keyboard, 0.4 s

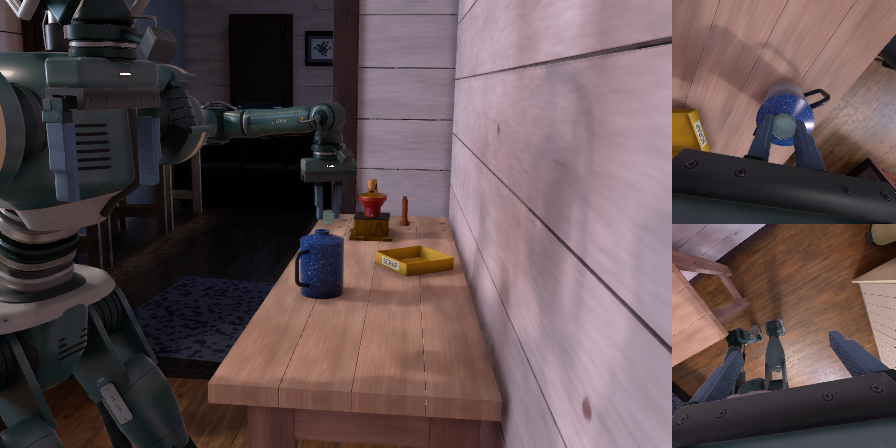R -229 96 659, 0 100 0, -37 0 -93, 110. L -15 270 1392, 1 100 0, -97 1 -23, 25. Base. Camera 460, 0 21 98, 100 -1 0

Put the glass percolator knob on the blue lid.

L> a12 f2 w20 q11 x25
